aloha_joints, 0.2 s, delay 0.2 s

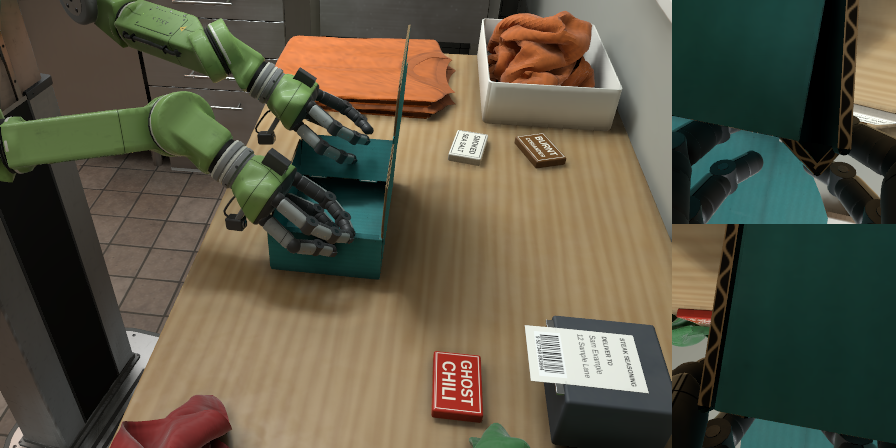R joints -27 -38 43 87 -30 -52 -33, 524 -105 67, 87 -10 -48, 4 99 -13, 4, tips 18 -3 144, 18 18 143, -18 3 147, -18 -6 149. L joints -23 -47 43 96 -22 -45 -27, 490 123 75, 87 2 -49, -12 98 -18, 31, tips 18 22 147, 18 -25 147, -18 -22 147, -18 22 147. Torso joints 824. Base. Camera 709 -727 613, -22 75 -63, 96 28 0
[-0.395, -0.814, 0.747, 1.672, -0.387, -0.791, -0.464, 0.24, 0.018, 0.022, 0.147, 0.018, -0.025, 0.147, -0.018, -0.022, 0.147, -0.018, 0.022, 0.147, -0.474, -0.657, 0.746, 1.518, -0.523, -0.907, -0.575, 0.03, 0.018, -0.003, 0.144, 0.018, 0.018, 0.143, -0.018, 0.003, 0.147, -0.018, -0.006, 0.149, 0.824, 0.000, 0.000, 0.000]

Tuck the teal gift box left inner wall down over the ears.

[-0.369, -0.824, 0.752, 1.677, -0.345, -0.760, -0.494, 0.24, 0.018, 0.022, 0.147, 0.018, -0.024, 0.147, -0.018, -0.013, 0.147, -0.018, 0.013, 0.147, -0.468, -0.652, 0.739, 1.505, -0.524, -0.903, -0.579, 0.00, 0.018, 0.010, 0.136, 0.019, -0.002, 0.136, -0.018, -0.028, 0.127, -0.018, 0.029, 0.127, 0.824, 0.000, 0.000, 0.000]
